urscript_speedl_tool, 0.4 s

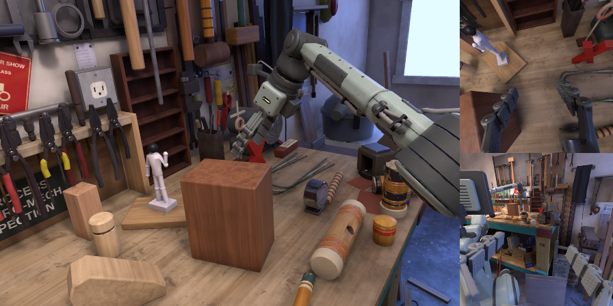R 979 263 558, -96 7 28, 29 22 93, 116. L 21 257 693, -45 84 31, 58 1 81, 77. Camera 419, -3 37 93, 100 8 0

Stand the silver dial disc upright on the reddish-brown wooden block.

speedl(in_tool([0.000, 0.000, 0.000, 0.00, 0.00, 0.00]), a=5) # right
rq_move(0) # right
speedl(in_tool([-0.205, 0.087, -0.064, -0.06, -0.26, 0.09]), a=5) # left
rq_move(68) # left
